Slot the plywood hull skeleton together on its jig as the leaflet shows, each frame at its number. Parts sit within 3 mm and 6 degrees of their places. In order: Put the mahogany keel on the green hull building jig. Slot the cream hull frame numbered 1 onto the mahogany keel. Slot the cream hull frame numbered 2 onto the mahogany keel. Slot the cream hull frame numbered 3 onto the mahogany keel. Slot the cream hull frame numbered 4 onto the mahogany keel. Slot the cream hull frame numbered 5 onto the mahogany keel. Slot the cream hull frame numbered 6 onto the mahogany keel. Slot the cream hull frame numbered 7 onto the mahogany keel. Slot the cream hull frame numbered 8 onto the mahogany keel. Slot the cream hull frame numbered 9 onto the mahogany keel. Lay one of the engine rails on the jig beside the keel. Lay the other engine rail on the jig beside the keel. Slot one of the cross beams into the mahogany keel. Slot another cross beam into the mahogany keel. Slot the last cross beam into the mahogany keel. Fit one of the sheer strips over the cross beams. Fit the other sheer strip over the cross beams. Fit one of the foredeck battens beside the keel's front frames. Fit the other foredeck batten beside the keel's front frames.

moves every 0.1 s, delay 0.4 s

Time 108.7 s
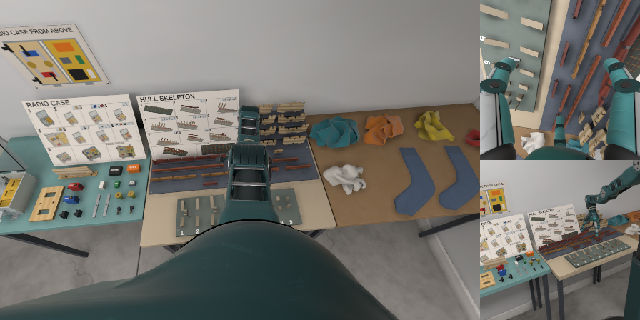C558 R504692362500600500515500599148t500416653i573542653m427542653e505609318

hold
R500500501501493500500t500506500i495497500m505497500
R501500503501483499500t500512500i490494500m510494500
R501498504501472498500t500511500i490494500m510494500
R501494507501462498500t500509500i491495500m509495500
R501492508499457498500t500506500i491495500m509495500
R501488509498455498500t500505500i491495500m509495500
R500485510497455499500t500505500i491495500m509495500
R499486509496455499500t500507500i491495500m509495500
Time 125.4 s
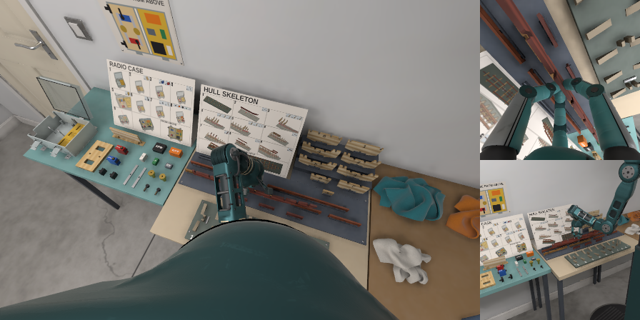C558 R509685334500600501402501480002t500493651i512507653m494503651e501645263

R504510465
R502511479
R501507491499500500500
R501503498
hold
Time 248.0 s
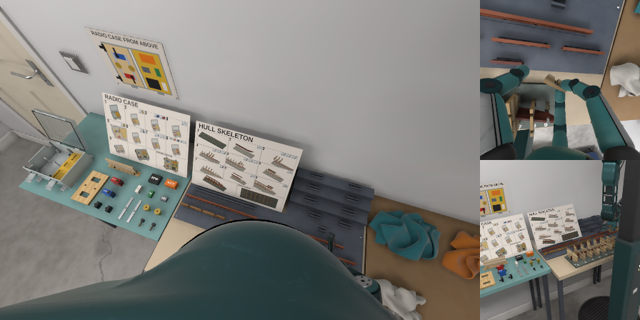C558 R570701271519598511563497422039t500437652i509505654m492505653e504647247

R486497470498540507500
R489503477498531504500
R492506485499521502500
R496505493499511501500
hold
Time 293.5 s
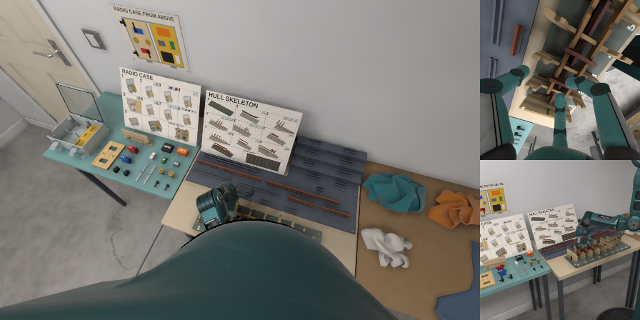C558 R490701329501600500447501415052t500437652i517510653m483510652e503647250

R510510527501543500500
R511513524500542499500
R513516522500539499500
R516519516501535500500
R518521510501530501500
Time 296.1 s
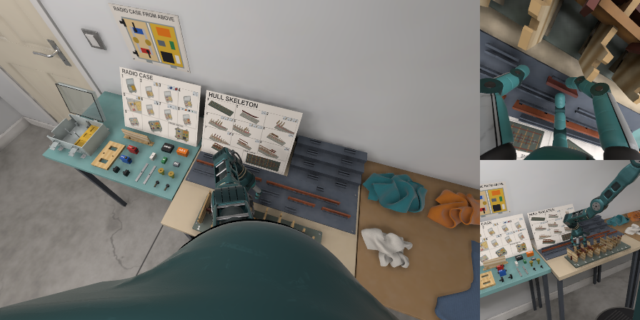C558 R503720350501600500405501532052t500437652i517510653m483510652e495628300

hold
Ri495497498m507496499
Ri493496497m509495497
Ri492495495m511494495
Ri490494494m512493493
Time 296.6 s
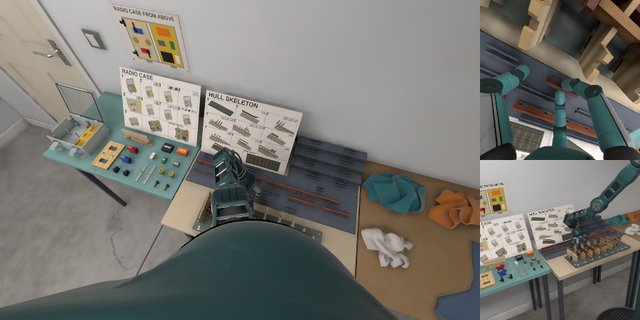C558 R503720350501600500405501532041t500437652i510506654m490506654e495628300

Ri488493493m513492492
Ri487493492
hold
hold
R500497500
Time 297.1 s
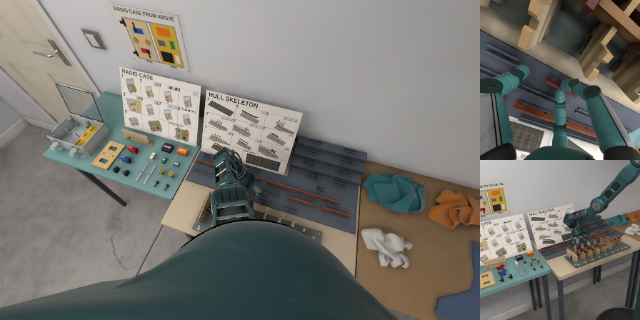C558 R503720350501600500405501532039t500437652i509505653m491505654e495628300

R500493500
R500490500
R501487500500499500500
R503479501500495500500
R506471500499490499500
R512472494499480498500
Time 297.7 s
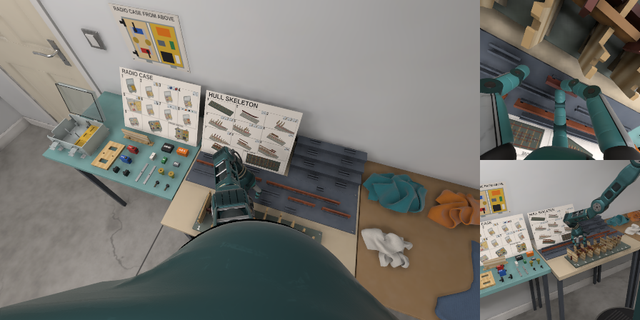C558 R503718350501600500405501532039t500437652i509505653m491505654e496630297

R517478488499471498500
R519481481499464499500
R517482476500461499500
R514484471500458499500
R510487468500457500500
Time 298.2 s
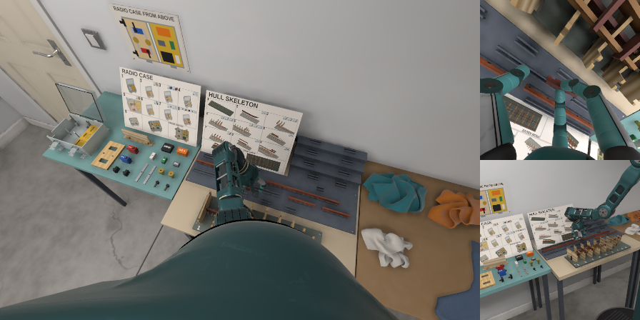C558 R508705348503600499400503504039t500437652i509505653m491505654e498638284

R506493463500457500500
R503500459500458501500
R501506459500462502500
R501509463500468502500
R501512473500478502500
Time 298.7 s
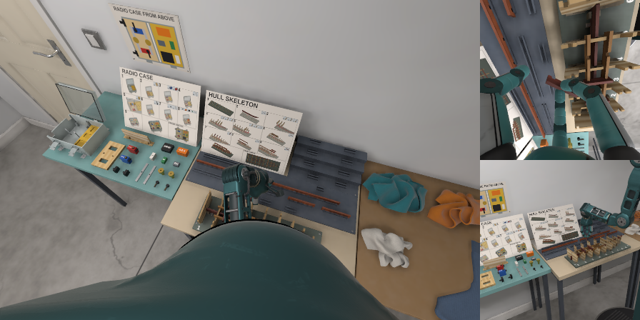C558 R515697332503600501425503434039t500437652i509505653m491505654e503646254

R501514484500487501500
R500510493499494500500
hold
hold
hold
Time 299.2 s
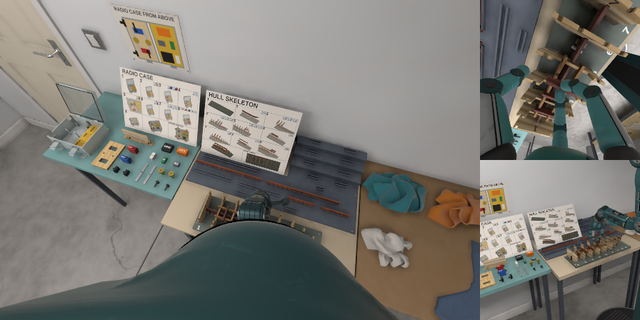C558 R515702316500600501467501406039t500437652i509505653m491505654e502645233

hold
hold
hold
R500503500501500501500
R501505499501500502500
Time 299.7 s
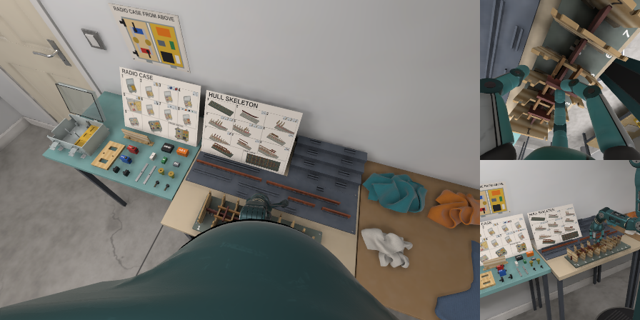C558 R515703315500600500468500405039t500437652i509505653m491505654e502645232

R501507498501500502500
R500507499
R500508500
R500509500
R500508500
R500505500
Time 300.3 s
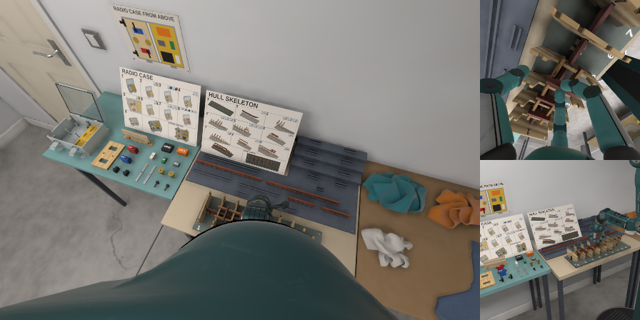C558 R516706315498600502468501405039t500437652i509505653m491505654e501645232

hold
hold
R500500500
hold
Ri508504500m492504500
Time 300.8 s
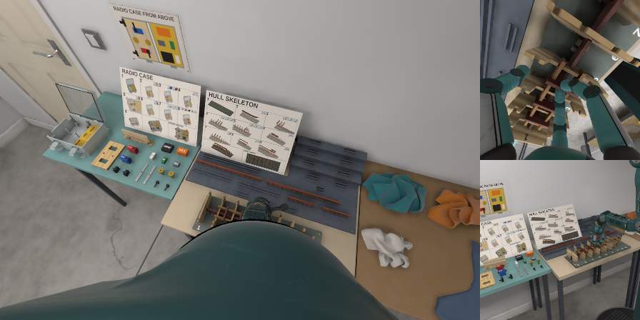C558 R516709315498600502468501405039t500437652i509505653m491505654e501645232

Ri507504500m493504500
Ri507504499
Ri507504500m493504500
Ri503502500m497502499
hold
Ri499500500
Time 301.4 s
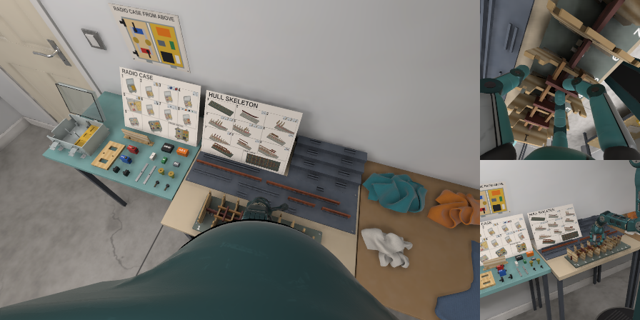C558 R516709315498600502468501405048t500437652i514508653m486508654e501645232

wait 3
R504488502500501500500t500510500i501501500m499501500
R511477506500503500500t500515500
R526477516501508499500t500515500
R541484525501513499500t500512500
R550492530501518500500t500512500
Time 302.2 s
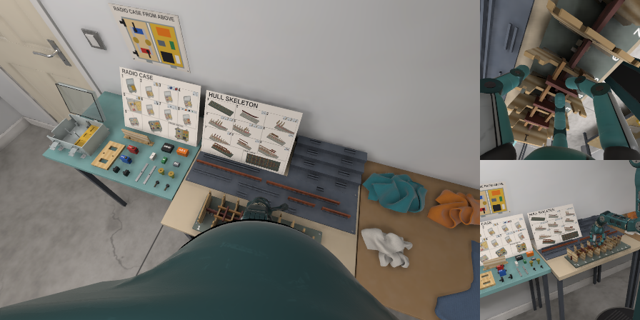C558 R516708315498600502468501405051t500439652i517510652m482510653e501645232

R552499532501521500500t500512500
R551505534501525500500t500512500
R549508534501528500500t500512500
R546511534501530500500t500512500
R543515533501531500500t500502499i497498498m503498498
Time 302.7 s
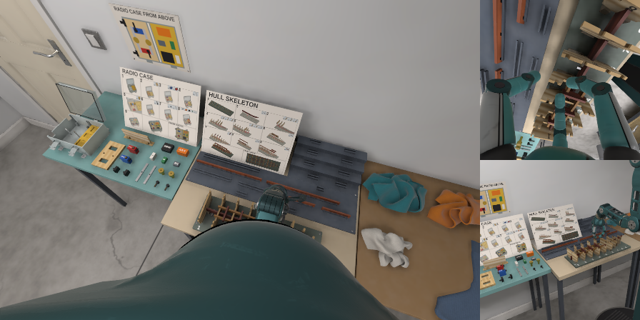C558 R534700326498600504448503415039t500459653i518510652m482511653e504647249

R537517530501529499500t500508496i487493493m513492493
R531518527501525499500t500504500i501500500m499500500
R523518521501520499500t500506499i496498499m505497498
R516517515501514499500t500511496i490494494m510494494
R509514508501508499500t500499501i505503502m495503502
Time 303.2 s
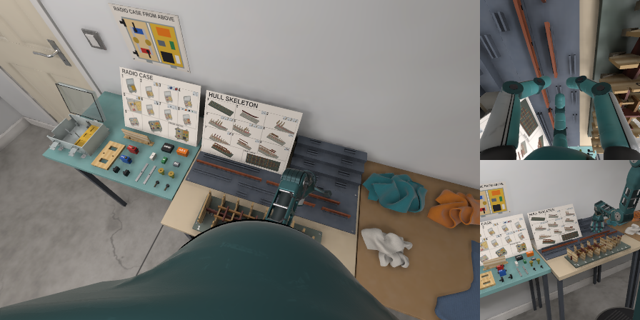C558 R561707346500600506410502457023t500474651i514508650m486508650e517641275

R504510504500504499500t500497503
R501506501
hold
hold
hold
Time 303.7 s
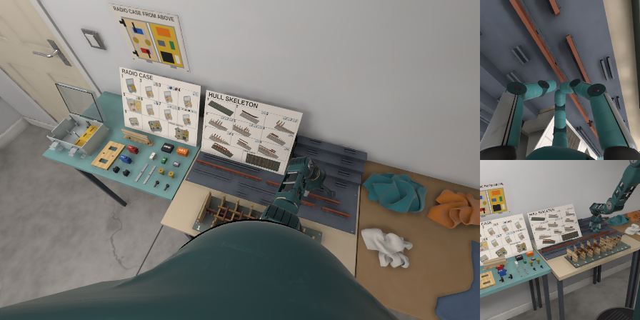C558 R569715353502600507402503479012t500482650i511506649m489506649e524632291

hold
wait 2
R500506500
R500511500
R500511500
R500507500
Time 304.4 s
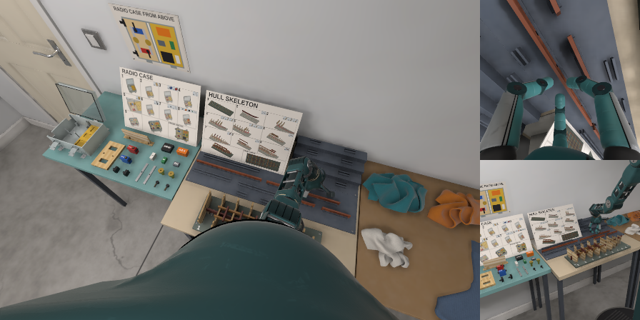C558 R569716353502600507402504480026t500478653i518511652m482511652e525632291

R499504500
hold
hold
hold
Rt500506499i497498500m504498500
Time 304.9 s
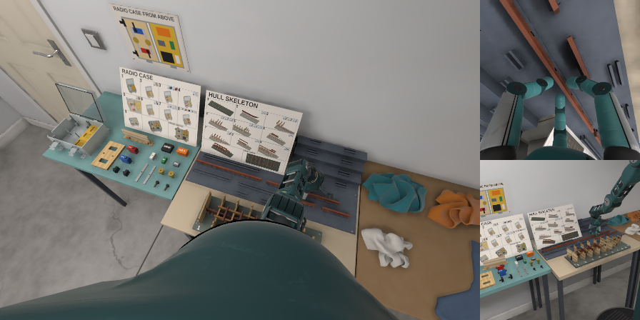C558 R569720353502600506402503480026t500478653i518511652m482511652e526629294

hold
Rt500506500i496498500m504498500
Rt500504500i496498500m504498500
Rt500504500i496498500m504498500
Rt500505500i496498500m504498500
Rt500505500i496498500m504498500
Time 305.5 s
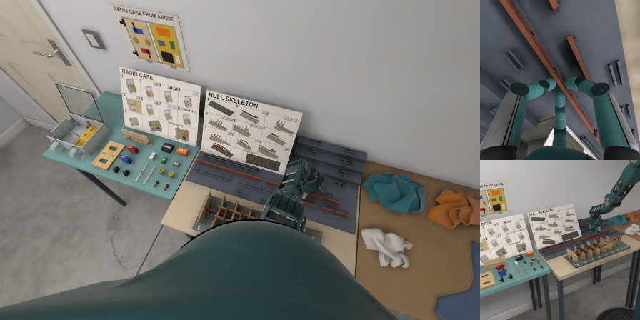C558 R569720353502600507402504480018t500484652i516509652m485509652e526629295

Rt500501500i501500500m504498500
Rt500499500m504497500
Rm505497500
Rm505497500
Rt500504498i495497498m504498497
